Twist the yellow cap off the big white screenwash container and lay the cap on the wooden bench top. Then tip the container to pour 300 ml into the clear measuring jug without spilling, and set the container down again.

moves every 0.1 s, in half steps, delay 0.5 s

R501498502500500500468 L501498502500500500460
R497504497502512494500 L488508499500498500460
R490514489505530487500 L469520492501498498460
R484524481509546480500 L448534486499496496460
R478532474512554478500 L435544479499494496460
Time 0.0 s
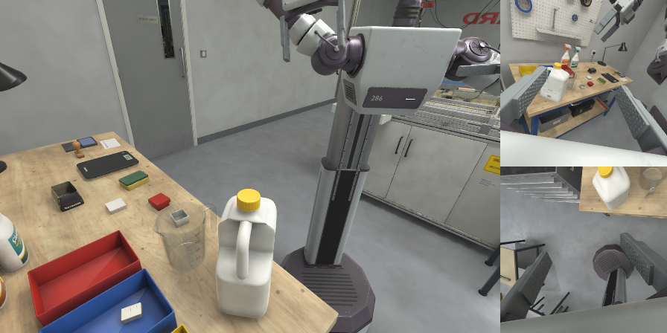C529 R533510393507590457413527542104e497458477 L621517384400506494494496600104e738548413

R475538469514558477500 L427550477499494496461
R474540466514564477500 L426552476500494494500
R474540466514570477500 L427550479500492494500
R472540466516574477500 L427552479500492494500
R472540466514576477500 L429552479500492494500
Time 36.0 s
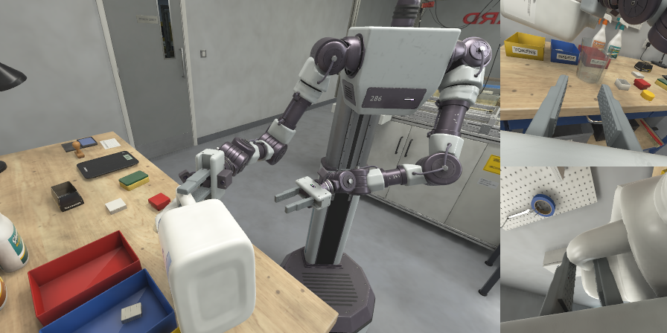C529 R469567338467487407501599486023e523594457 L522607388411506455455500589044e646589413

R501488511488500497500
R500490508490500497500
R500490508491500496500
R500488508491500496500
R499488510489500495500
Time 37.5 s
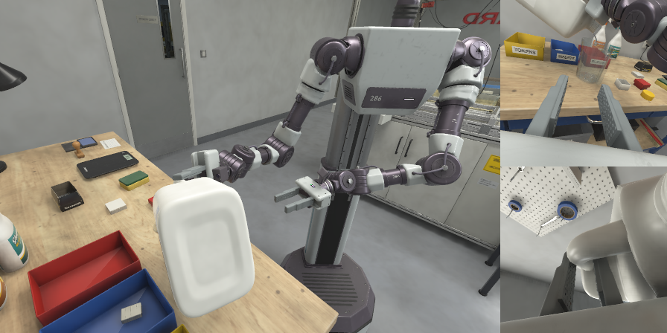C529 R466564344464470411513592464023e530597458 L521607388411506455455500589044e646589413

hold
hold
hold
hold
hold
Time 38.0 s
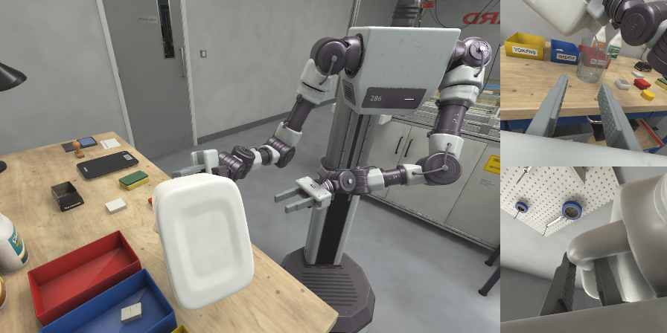C529 R465563346464467413515590460023e531597458 L521607388411506455455500589044e646589413

R503490503
hold
hold
hold
hold
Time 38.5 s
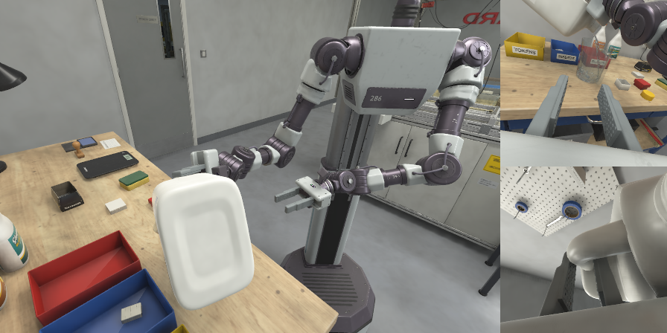C529 R465563346464467413515590460023e531597458 L521607388411506455455500589044e646589413

hold
hold
hold
hold
hold
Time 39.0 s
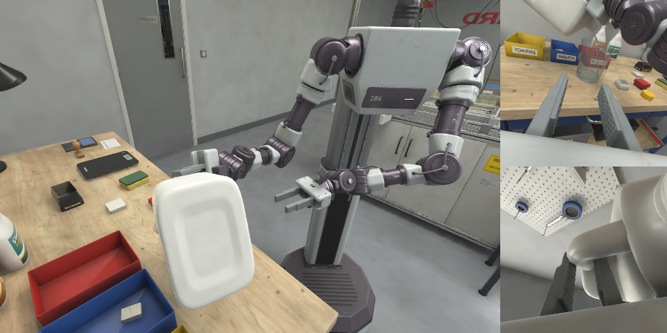C529 R465563346464467413515590460023e531597458 L521607388411506455455500589044e646589413

hold
R501492504495500497500
R500492506493500496500
R502490509492500498500
R502492509492500498500
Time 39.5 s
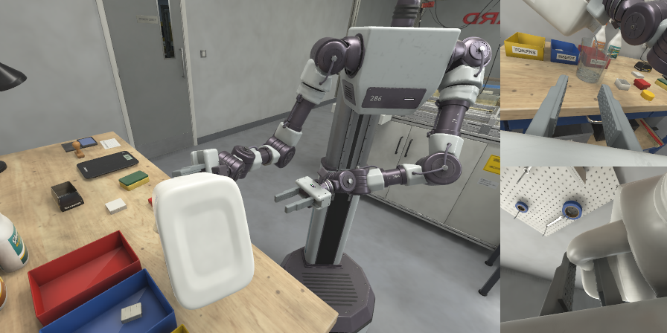C529 R465563346464467413515590460023e531597458 L521607388411506455455500589044e646589413

R500492506
R500492506492500498500
R500490506492500498500
R502492507
hold
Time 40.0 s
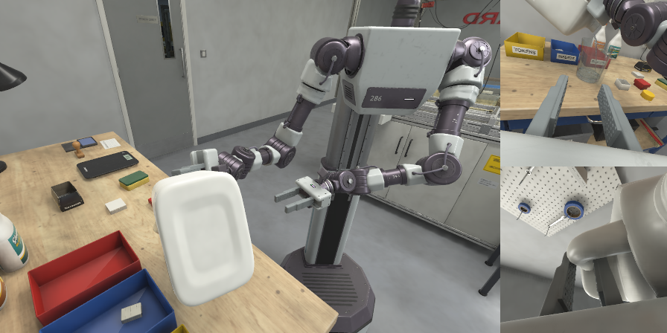C529 R465562346464466413516589458023e531598458 L521607388411506455455500589044e646589413

R503492505
hold
hold
R503494503
hold
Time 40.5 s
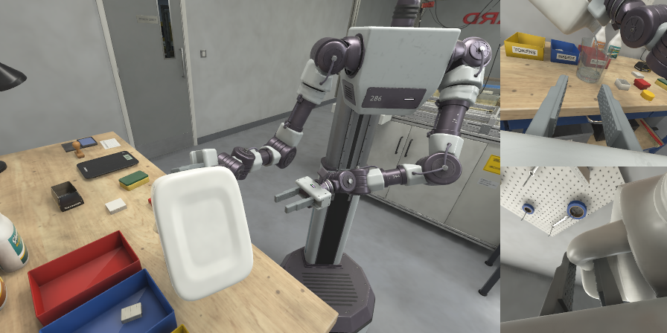C529 R465562347463464414517588455023e532598457 L521607388411506455455500589044e646589413

hold
hold
hold
hold
hold
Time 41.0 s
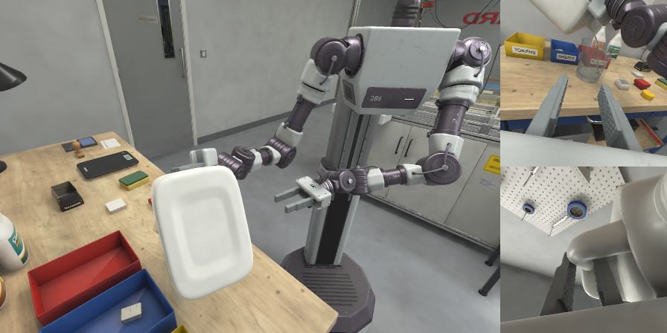C529 R465562347463464414517588455023e532598458 L521607388411506455455500589044e646589413

hold
hold
hold
R503492505495500497500
R500492506
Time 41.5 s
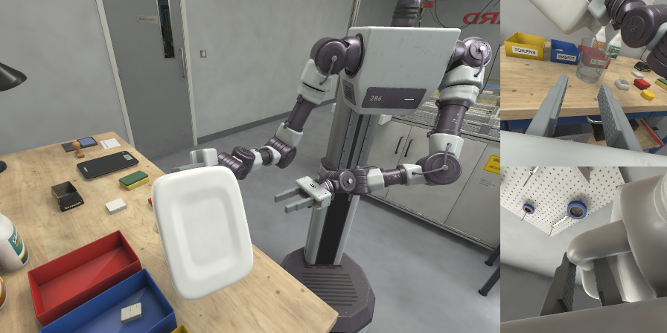C529 R465562347463464414517588455023e532598458 L521607388411506455455500589044e646589413

R500492506492500498500
R500492506
R502492507492500498500
R502490509
hold
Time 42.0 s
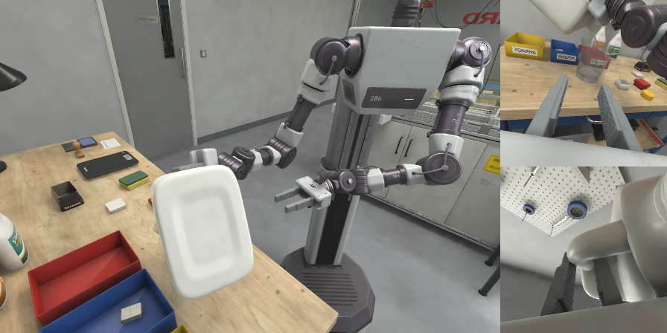C529 R465562347463463415518587455023e532598457 L521607388411506455455500589044e646589413

hold
hold
hold
hold
hold
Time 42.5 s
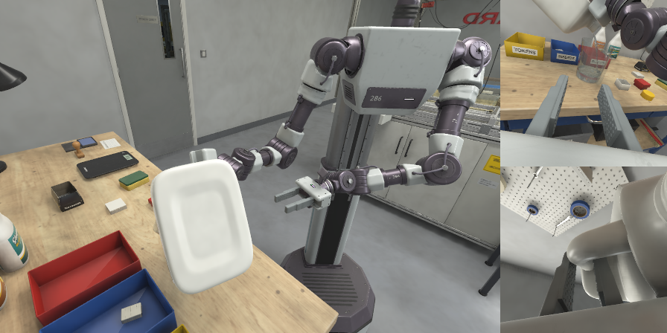C529 R464561348463461416519586452023e533598457 L521607388411506455455500589044e646589413

hold
hold
hold
hold
hold
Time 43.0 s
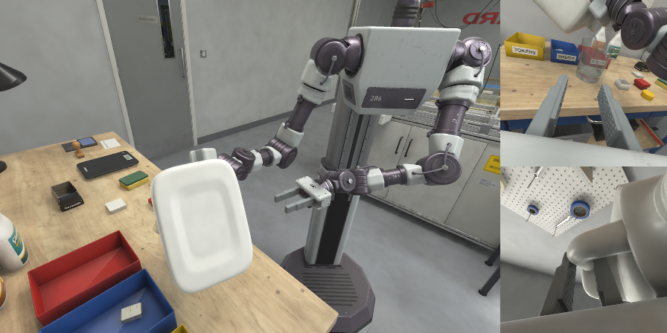C529 R464561349463461416519586452023e532598457 L521607388411506455455500589044e646589413

hold
R501492502496500499500
R501492504495500497500
R500492506
R502492507494500498500
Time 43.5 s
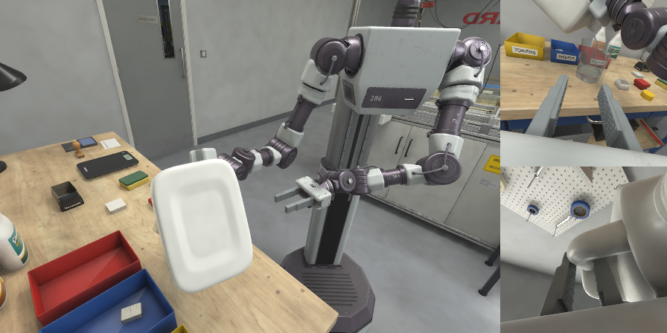C529 R464561349463461416519586452023e532598457 L521607388411506455455500589044e646589413

Re506502491
hold
R503494503
hold
hold
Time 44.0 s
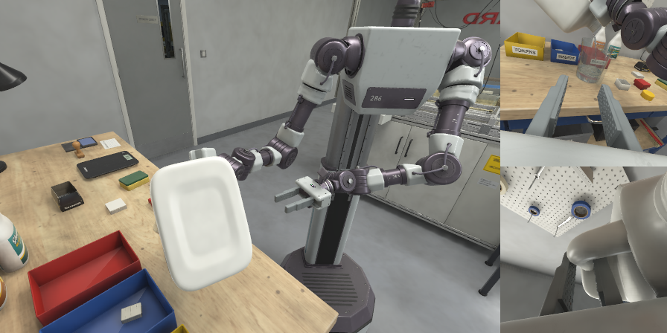C529 R464561349462461416520585451023e533598457 L521607388411506455455500589044e646589413

hold
hold
hold
hold
hold
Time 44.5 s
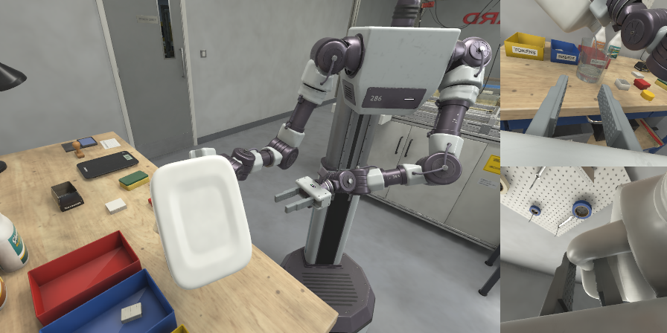C529 R464561349462460416520585451023e533599457 L521607388411506455455500589044e646589413

hold
R503494505496500499500
R501492504494500498500
R500492506
R500492506495500497500
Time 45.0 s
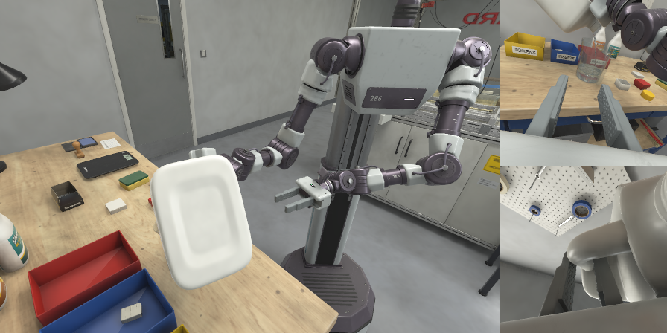C529 R464561349462460416520585451023e533599457 L521607388411506455455500589044e646589413

R502494507495500497500
R502492507492500498500
hold
R500492506494502498500
hold
